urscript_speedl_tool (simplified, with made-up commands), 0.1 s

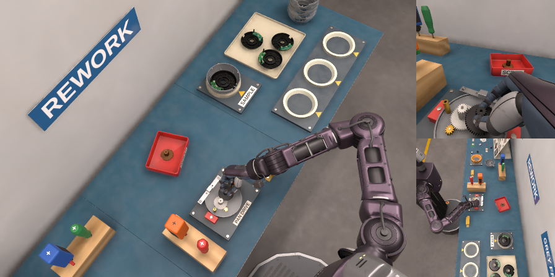R 9 1107 334, -34 79 -51, -83 1 56, 4, tips 13 26 104, 13 48 105, 6 38 54, -9 36 48, -18 34 44. Base. Camera 1177, -4 91 42, 100 4 0

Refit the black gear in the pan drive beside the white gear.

speedl(in_tool([-0.014, -0.004, 0.026, 0.00, 0.00, 0.00]), a=5)
rq_move(254)
set_thumb([0.000, 0.000, 0.000])
set_index([0.000, 0.000, 0.000])
set_middle([0.000, 0.000, 0.000])
set_ring([0.000, 0.000, 0.000])
set_little([0.000, 0.000, 0.000])
set_base([0.000, 0.000, 0.00])
